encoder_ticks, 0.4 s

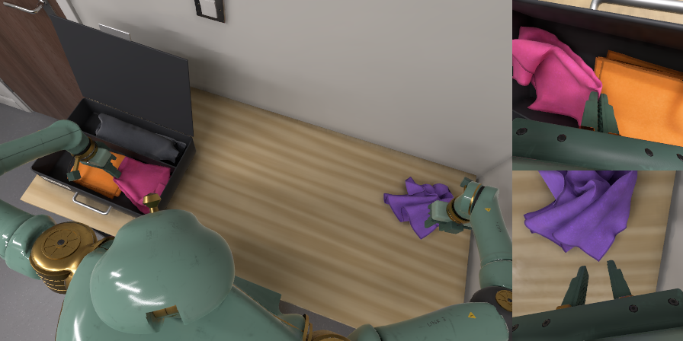R joints 101 59 -121 67 -99 78 -26, 514 -503 888, 0 0 -100, 16 -99 0, 31. L joints 79 90 -103 102 124 -66 19, 333 452 849, 0 -34 -94, 1 94 -34, 3. Torso joints 330. Base. Camera 76 -100 1838, 39 13 -91, 36 -93 2
3200,2721,676,2815,919,2938,1748,31,2943,3078,878,3214,3460,1293,2265,3,330,0,0,2048

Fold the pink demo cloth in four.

3200,2721,676,2816,919,2938,1749,31,2935,3072,873,3188,3479,1299,2231,0,330,0,0,2048
